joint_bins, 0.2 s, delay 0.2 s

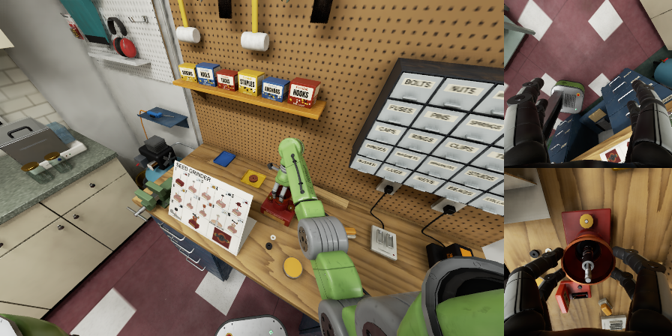R joints 0 9 71 25 48 -132 88, 585 -197 168, 0 0 -100, 76 -65 0, 69, tips 18 -42 146, 18 43 146, -18 43 146, -18 -43 146. L joints 78 7 86 21 117 151 -132, 180 668 257, 0 0 -100, 99 15 0, 126, tips 18 74 147, 18 -74 147, -18 -74 147, -18 74 147. Torso joints 834. Base. Head -6 44. Camera 115 -6 804, 71 -7 -70, -10 -99 0

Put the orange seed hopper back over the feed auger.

128 127 126 129 126 131 126 110 128 128 128 128 128 128 128 128 128 128 128 128 128 128 128 128 128 128 128 255 128 128 128 128 128 128 128 128 128 128 128 128 128 128 128 128 128 128
